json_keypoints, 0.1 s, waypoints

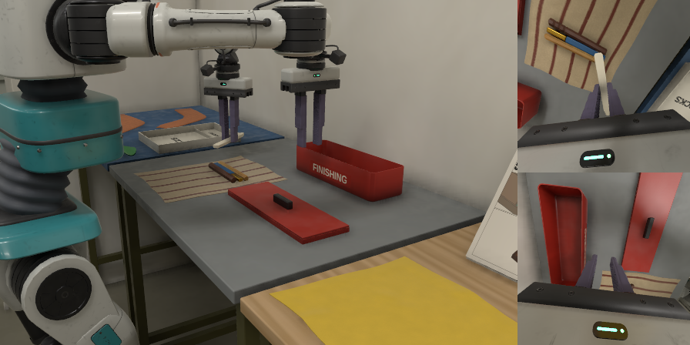R 532 -221 121, 0 0 -100, -98 21 0, 32. L 532 94 72, 1 0 -100, -40 91 0, 17. Base. Camera -275 -1025 408, 60 74 -31, 77 -63 -1
{"right": {"points": [531.9, -221.3, 240.9, 557.4, -226.4, 120.9, 506.5, -215.7, 120.9]}, "left": {"points": [531.7, 93.5, 192.1, 525.0, 110.8, 72.1, 539.8, 77.2, 72.1]}, "base": [0.0, 0.0, 0.000]}

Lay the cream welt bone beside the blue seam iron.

{"right": {"points": [532.2, -220.8, 241.1, 557.3, -226.0, 121.0, 506.4, -215.3, 121.2]}, "left": {"points": [499.1, 56.3, 192.3, 491.6, 62.7, 72.3, 506.4, 49.2, 72.3]}, "base": [-0.4, 0.1, 0.000]}
